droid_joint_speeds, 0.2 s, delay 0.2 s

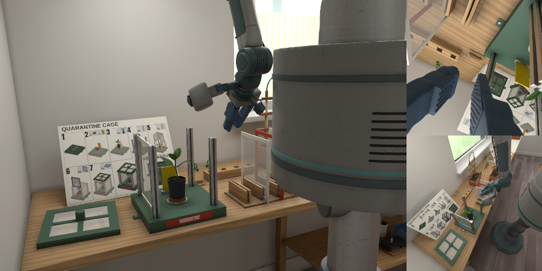R joints -36 59 138 8 -54 -6, 404 239 280, 54 25 -80, -55 83 -11, 20. Torso joints 508. Base. Camera -646 294 477, 98 3 -21, 2 -100 -3

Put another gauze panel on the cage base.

[0.70, 0.15, 0.00, -0.51, -0.23, 0.01, 0.78, 0.000, 0.000, 0.000, 0.00]
